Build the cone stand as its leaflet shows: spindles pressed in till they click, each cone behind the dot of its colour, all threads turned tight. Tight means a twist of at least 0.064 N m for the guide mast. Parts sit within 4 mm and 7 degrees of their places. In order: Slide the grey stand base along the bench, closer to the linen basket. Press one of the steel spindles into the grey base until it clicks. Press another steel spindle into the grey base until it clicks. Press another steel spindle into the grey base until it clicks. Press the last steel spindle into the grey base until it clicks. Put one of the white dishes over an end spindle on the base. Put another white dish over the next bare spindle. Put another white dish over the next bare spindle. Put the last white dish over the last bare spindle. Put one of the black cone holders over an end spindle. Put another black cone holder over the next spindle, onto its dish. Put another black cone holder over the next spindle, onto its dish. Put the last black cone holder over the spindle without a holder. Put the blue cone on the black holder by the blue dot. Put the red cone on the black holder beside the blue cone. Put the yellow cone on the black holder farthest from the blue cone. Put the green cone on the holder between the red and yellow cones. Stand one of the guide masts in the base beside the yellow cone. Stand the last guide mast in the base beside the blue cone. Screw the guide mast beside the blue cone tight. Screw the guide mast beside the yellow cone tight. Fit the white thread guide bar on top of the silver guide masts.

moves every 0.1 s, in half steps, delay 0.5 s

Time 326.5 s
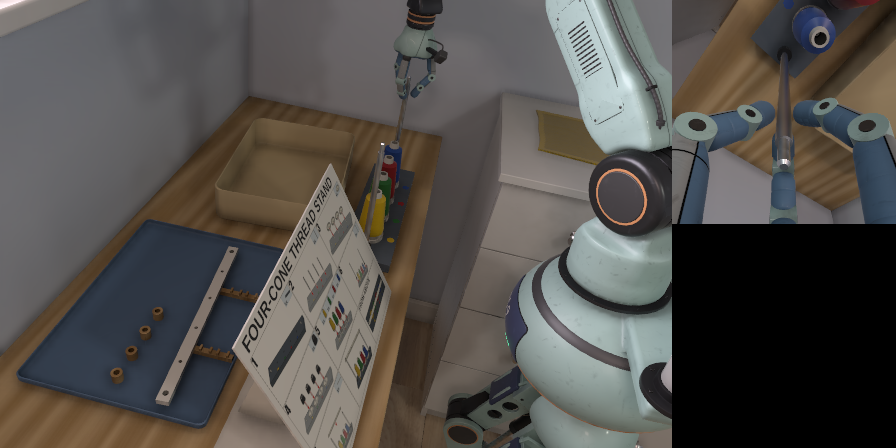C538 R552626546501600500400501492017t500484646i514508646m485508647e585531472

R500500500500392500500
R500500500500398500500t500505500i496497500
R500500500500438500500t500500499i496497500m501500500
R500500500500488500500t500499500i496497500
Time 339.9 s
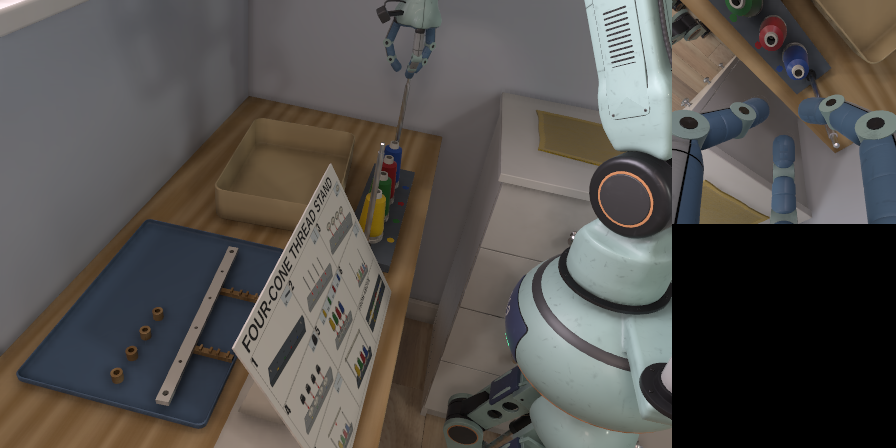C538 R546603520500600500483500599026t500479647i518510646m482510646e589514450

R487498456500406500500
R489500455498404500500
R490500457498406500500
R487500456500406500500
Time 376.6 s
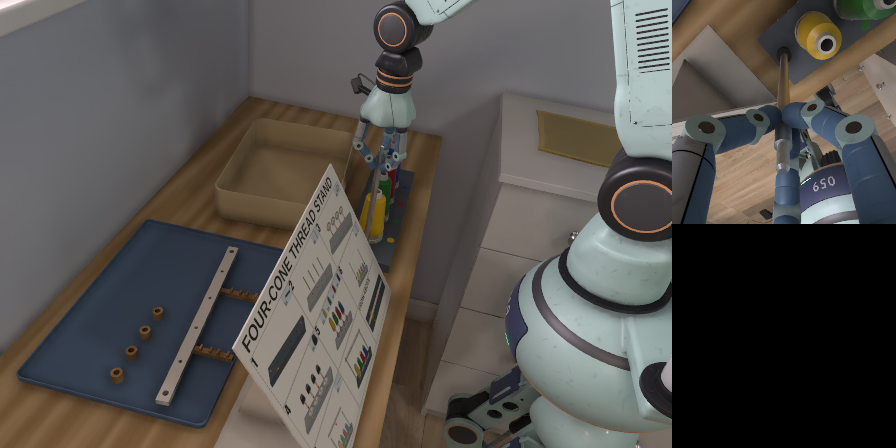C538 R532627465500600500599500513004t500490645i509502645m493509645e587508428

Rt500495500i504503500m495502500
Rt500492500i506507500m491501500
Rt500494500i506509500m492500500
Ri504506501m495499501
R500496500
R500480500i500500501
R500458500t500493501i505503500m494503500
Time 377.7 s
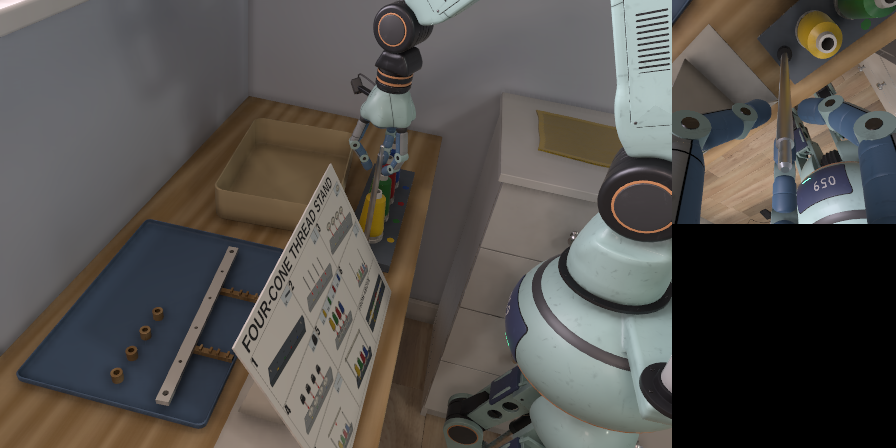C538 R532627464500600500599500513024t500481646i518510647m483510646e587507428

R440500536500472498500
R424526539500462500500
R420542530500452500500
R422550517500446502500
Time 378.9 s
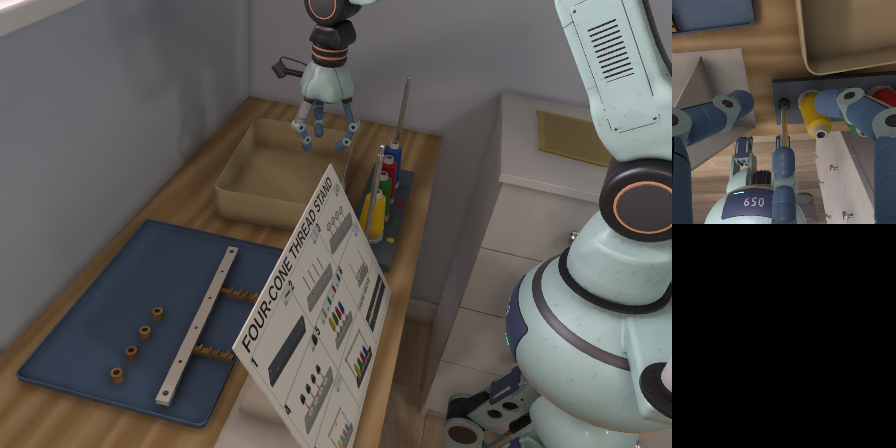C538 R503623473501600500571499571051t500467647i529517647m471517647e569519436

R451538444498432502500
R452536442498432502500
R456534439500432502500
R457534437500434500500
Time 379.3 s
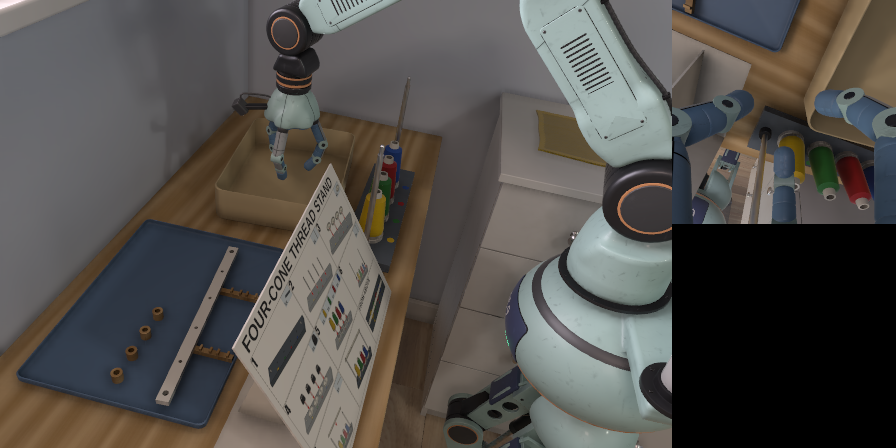C538 R490634466501600500527500596051t500467647i529517647m471517647e558528436

R459534435500434500500
R461536434498434500500
R462538430498436500500
R464538429500440502500
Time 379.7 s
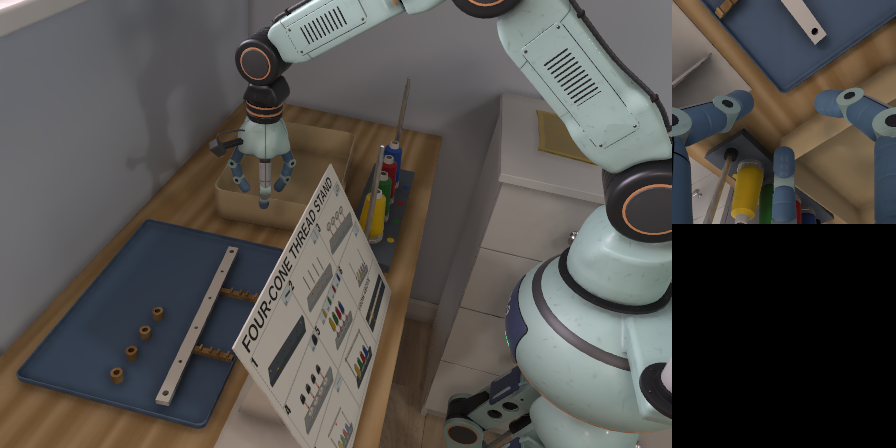C538 R479642454500600500476500597051t500467647i529517647m471517647e550535432

R464542428500442502500
R466546429500446500500
R472550436498454500500
R478550447498462502500
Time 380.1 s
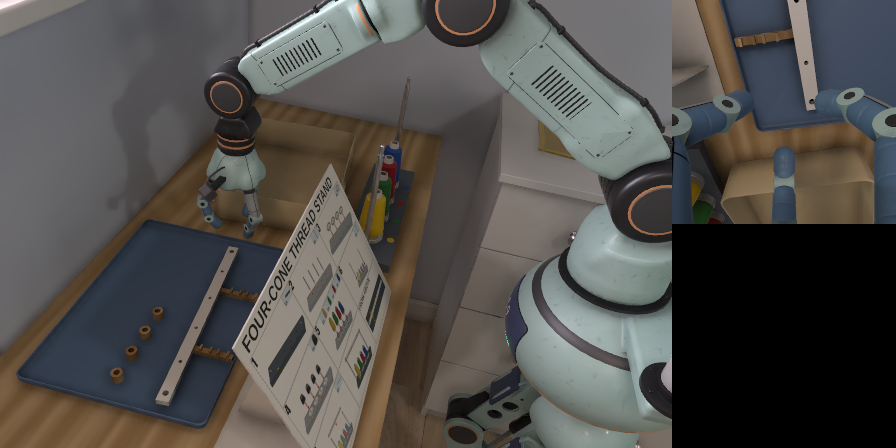C538 R470650439501600500431501573051t500467647i529517647m471517647e542543426

R485544464500474502500
R492536481500484500500
R497522493
hold
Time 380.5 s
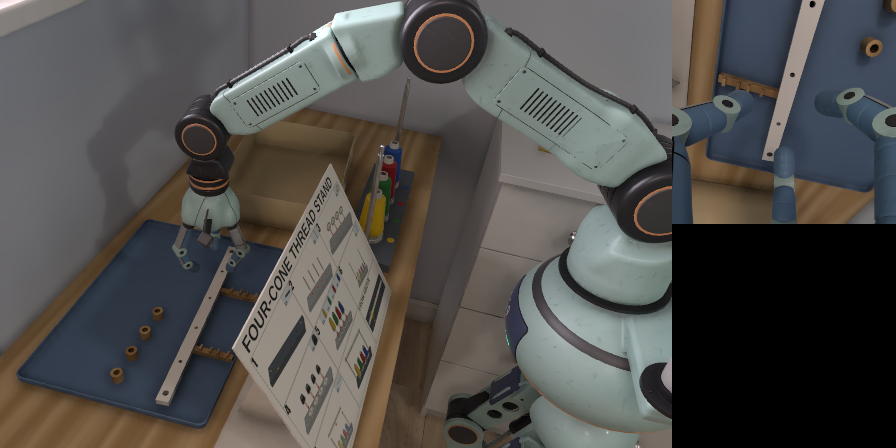C538 R462659424501600500407501536051t500467647i529517647m471517647e536552419

hold
hold
R502518500
R502536500
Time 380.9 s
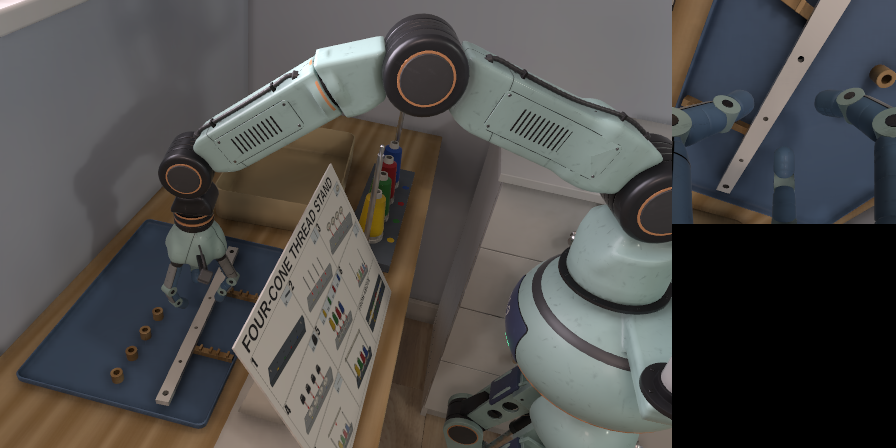C538 R458669415501600500401501515051t500467647i529517647m471517647e532561414

R500542500
R498536500
R500532500
R502524500
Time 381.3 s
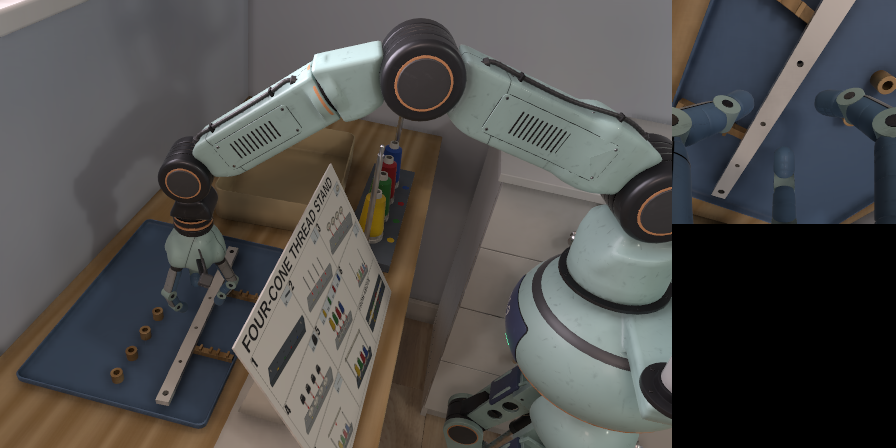C538 R458670415501600500401501515051t500467647i529517647m471517647e532561414

R500514500
hold
R500500500
Rt500506500i495497500m504497500
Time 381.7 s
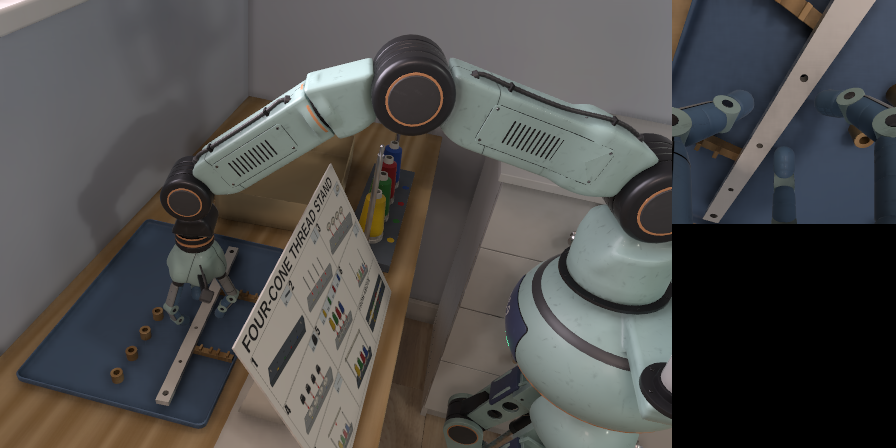C538 R458678415501600500401501515051t500467647i529517647m471517647e530567414

hold
Rt500506500i495497500m504497500
Rt500506500i495497500m504498500
Rt500506500i495497500m504498500
Rt500506500i495497500m505498500
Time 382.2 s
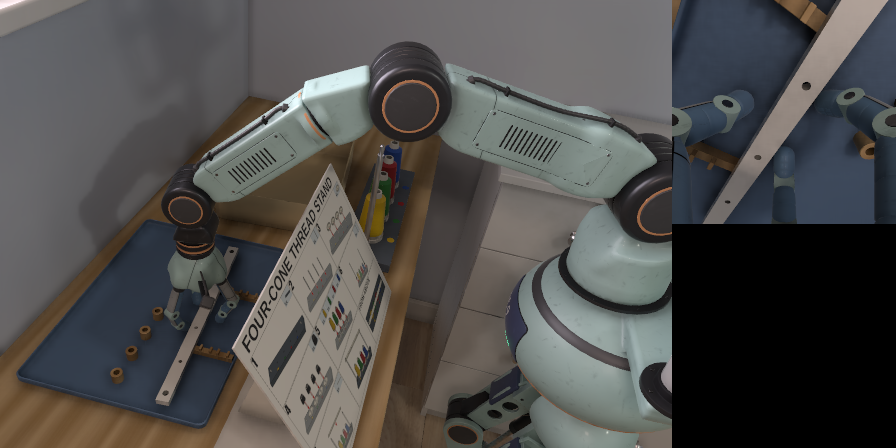C538 R458681415501600500401501515051t500467647i529517647m471517647e529569414

Rt500506500i495497500m505497500
Rt500506500i495497500m504497500
Rt500501499i499499499m505497500
Rm505497500
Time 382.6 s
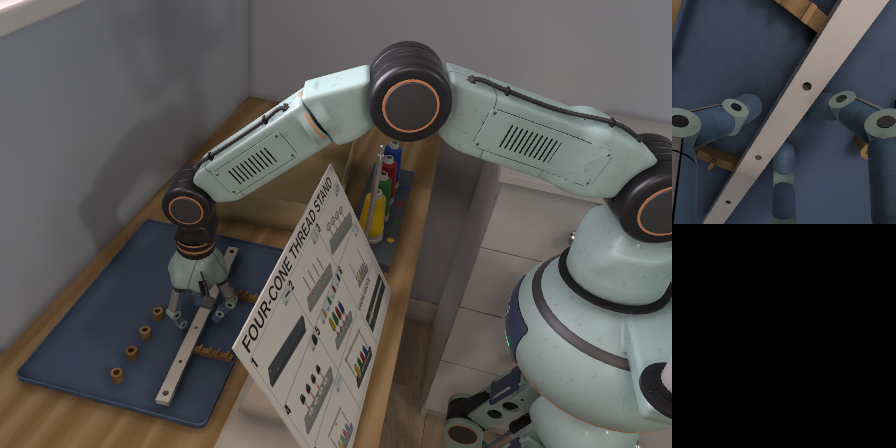C538 R458681415501600500401501515039t500474647i524514647m475514647e529569414

Rm506496499
Rm506496499
Rm506496499
Rm505496499
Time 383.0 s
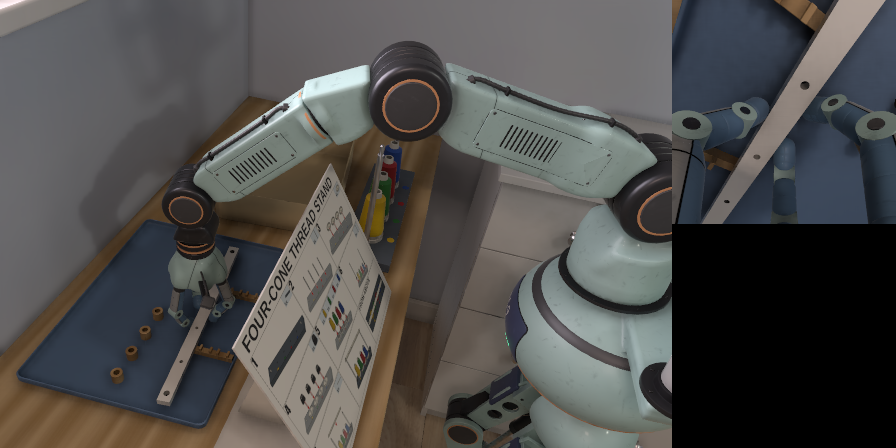C538 R458681415501600500401501515029t500479648i519512648m479512647e529569414

Ri499499500m502497499
Rt500506498i495497498m505495497
Rt500509496i491494496m509493494
Rt500510496
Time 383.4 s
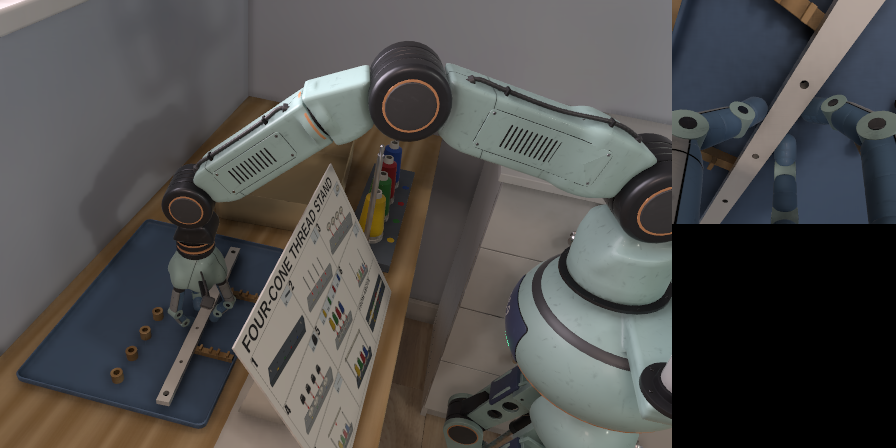C538 R458681415501600500401501515027t500478647i519512647m483511647e529569414

Rt500510496m508493495
Rt500509497i497495499m505492497
Rm504491497
Ri498495499
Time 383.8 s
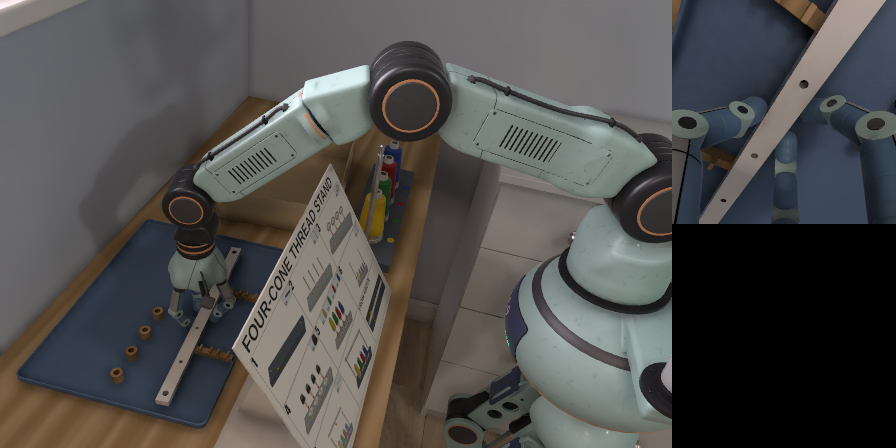C538 R458681415501600500401501515023t500478647i517511646m486510647e529569414

hold
R500496500
R500478500t500510496i499495498m503491497
R501456504
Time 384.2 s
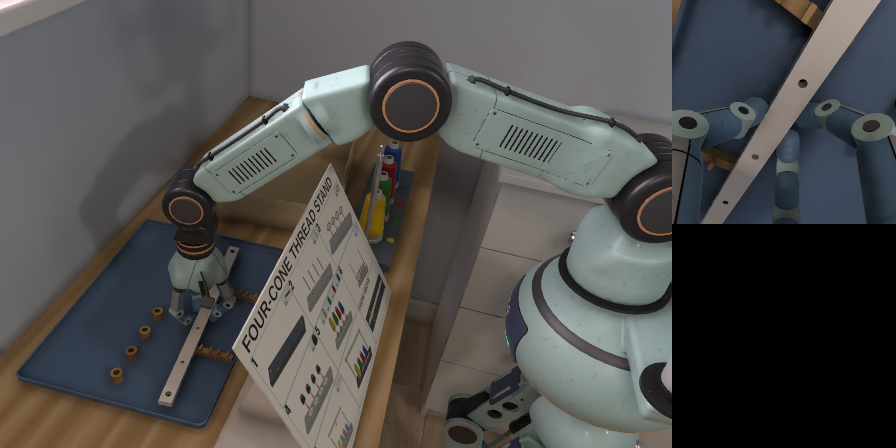C538 R458681415501600500401501515019t500478647i514510645m489510645e529569414

R501432518500498500500
R505416538
R507412558500500500500i500495499m502491497
R510416575500502500500
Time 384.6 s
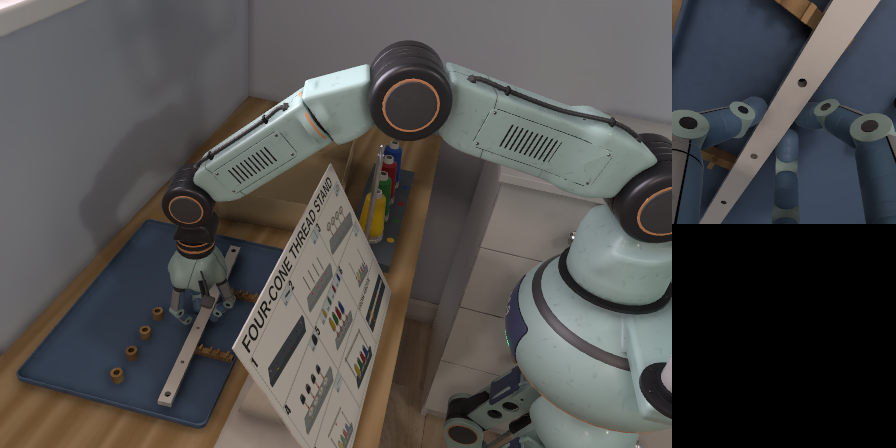C538 R458680415501600500401501515019t500478647i514509645m489509646e529569414

R512422585
R517428588500502498500i495496497m507494496
R521434590
R526438593
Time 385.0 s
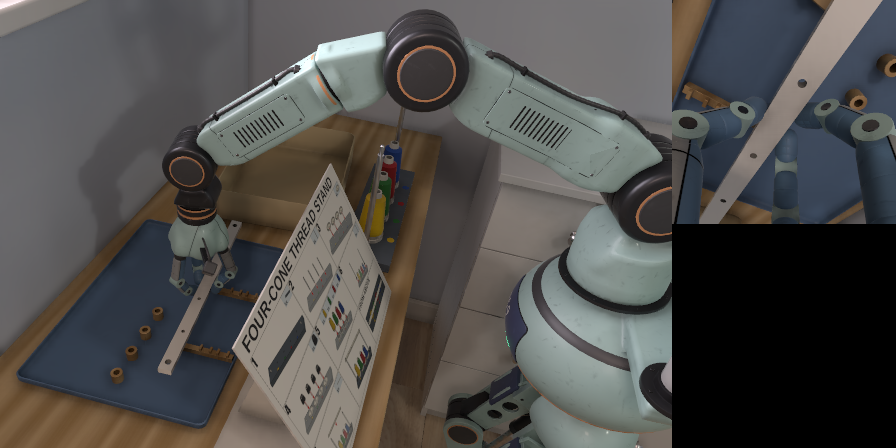C538 R459665421500600500401500514019t500478647i514509645m489509646e533559417

R532440592
R538442591
R544444589i498496498m504492496
R548444589
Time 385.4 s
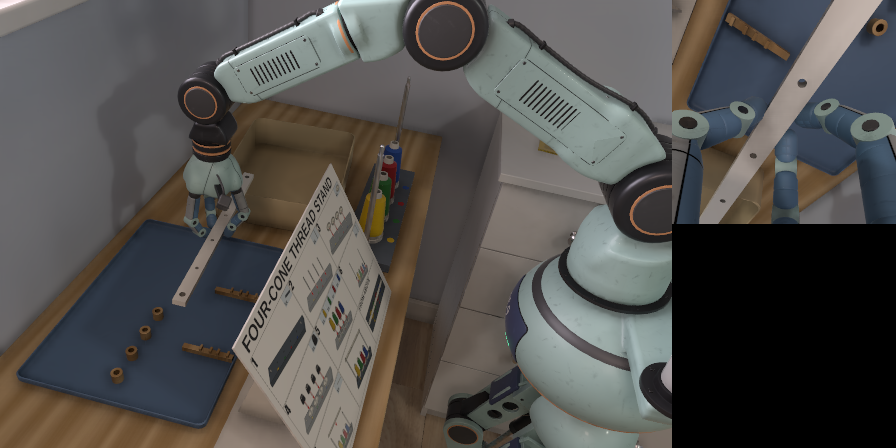C538 R462648439500600499401500515019t500478647i513509645m489509646e538549425

R555444583
R560444580
R565444573
R572444570
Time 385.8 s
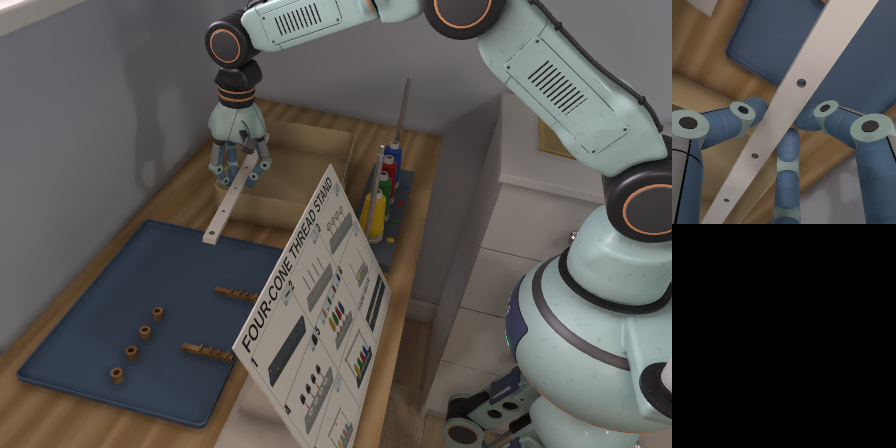C538 R470635460500600499401500515017t500478647i512509644m491509645e545542434

R578444565
R581444560i498496499m503491497
R586446555
R591450550502502500500
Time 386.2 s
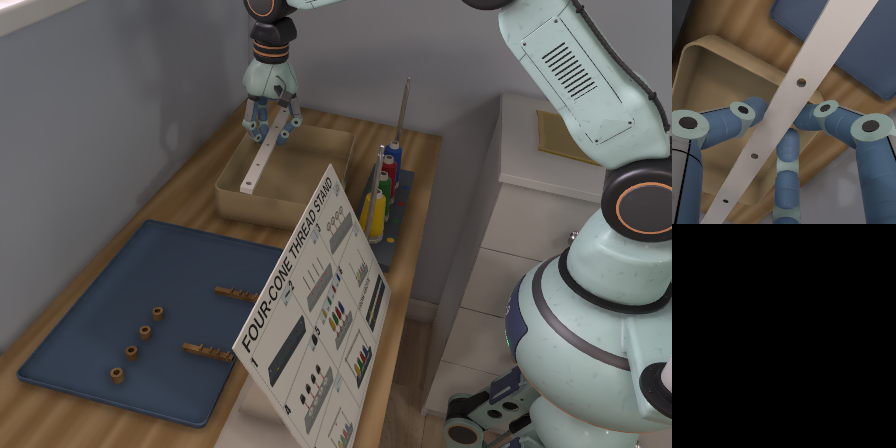C538 R482623478500600499401500515017t500478647i512509644m491509645e554534441

R596456543502504500500
R599462538500506498500
R604470533500508498500
R605484529500508498500
